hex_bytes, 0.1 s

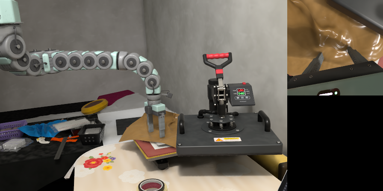R 20 511 1334, 0 100 -1, 52 0 -85, 84. Base. Camera 1382, -2 24 97, 100 8 0

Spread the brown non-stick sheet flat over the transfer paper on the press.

8297EA7677FF8137E6959800800800
